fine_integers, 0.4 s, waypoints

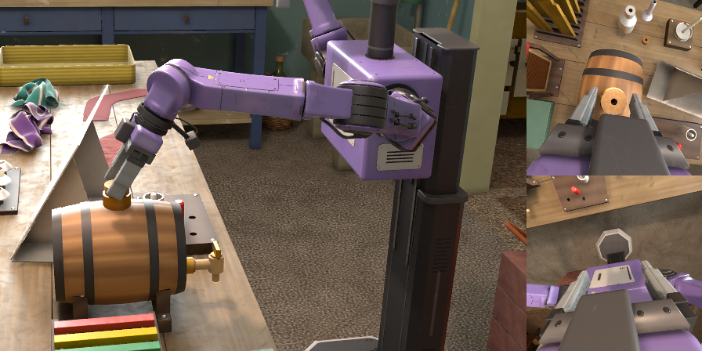R 291 -41 500, 0 0 -100, 0 -100 0, 94. L 688 407 255, 50 -1 -86, -1 -100 1, 60. Camera 777 1874 874, -22 -90 -38, -97 22 4
29105,-4124,49969,31413,-7,-15,9400,68790,40662,25537,30243,-51,8159,6012

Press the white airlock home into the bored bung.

29044,-4182,49983,31416,0,-1,9400,67498,40493,26437,30244,-50,8127,6012
